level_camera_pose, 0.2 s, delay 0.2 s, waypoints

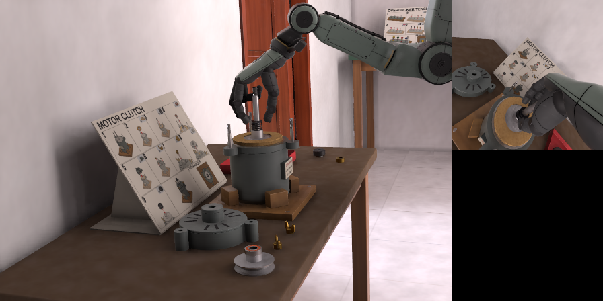R 55 310 1589, 0 100 0, -100 0 8, 34, tips 19 30 149, 30 83 150, 8 83 150, -13 48 80. Camera 539, -2 24 97, 100 7 0
R514578647500600500400500508034t500500500i500500500m500500500r500500500

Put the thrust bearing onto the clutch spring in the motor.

R514558647500600499400500508034i500501500r500501500
